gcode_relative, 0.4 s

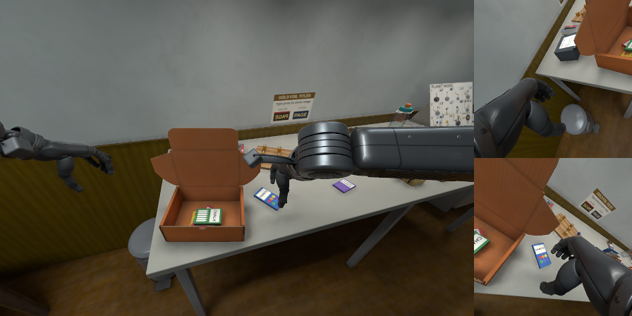R 485 -114 130, 2 0 -100, 100 -1 2, 67, tips 15 5 124, 21 88 125, 4 88 125, -13 89 122, -27 89 109. L 522 404 143, 0 -1 -100, -91 41 0, 64, tips 15 -7 124, 21 -86 126, 4 -86 125, -13 -87 122, -26 -82 111. Base. Camera 181 1 447, 82 -1 -57, -1 -100 0

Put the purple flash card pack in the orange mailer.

T1 G91 G1 X40.2 Y-89.1 Z-0.2 A0.0 B0.1 C8.1 S67.1
T2 G91 G1 X0.0 Y0.0 Z0.0 A0.0 B0.0 C0.0 S64.1
